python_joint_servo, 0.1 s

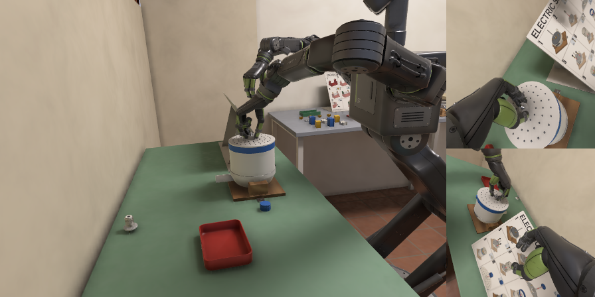R joints 138 63 -123 113 112 -55 1, 445 -221 271, 0 1 -100, 72 69 1, 32, tips 15 23 124, 23 70 125, 6 70 125, -10 40 66, -22 39 59. L joints 115 36 -112 112 74 -53 59, 490 68 189, 1 -1 -100, -90 44 -1, 15, tips 15 -30 124, 24 -59 126, 6 -61 125, -10 -40 64, -21 -39 58. Torso joints 398. Base. Camera 535 1030 457, 5 -95 -31, -100 -3 -7
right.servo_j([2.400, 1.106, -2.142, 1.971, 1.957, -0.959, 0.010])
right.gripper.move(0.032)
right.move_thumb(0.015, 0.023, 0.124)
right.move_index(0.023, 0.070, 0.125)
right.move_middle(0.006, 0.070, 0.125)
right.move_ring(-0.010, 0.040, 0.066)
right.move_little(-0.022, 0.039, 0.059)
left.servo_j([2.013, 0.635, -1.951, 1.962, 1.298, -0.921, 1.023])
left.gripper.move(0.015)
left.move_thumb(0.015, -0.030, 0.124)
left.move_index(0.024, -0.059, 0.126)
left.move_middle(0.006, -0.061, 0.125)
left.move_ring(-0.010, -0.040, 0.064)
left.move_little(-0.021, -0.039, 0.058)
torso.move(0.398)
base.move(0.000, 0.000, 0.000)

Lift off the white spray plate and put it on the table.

right.servo_j([2.401, 1.106, -2.142, 1.972, 1.957, -0.959, 0.010])
right.move_little(-0.021, 0.039, 0.059)
left.servo_j([2.029, 0.638, -1.939, 1.959, 1.328, -0.934, 1.005])
left.gripper.move(0.000)
left.move_thumb(0.016, -0.045, 0.120)
left.move_index(0.022, -0.050, 0.123)
left.move_middle(0.006, -0.053, 0.122)
left.move_ring(-0.010, -0.040, 0.061)
left.move_little(-0.020, -0.040, 0.055)
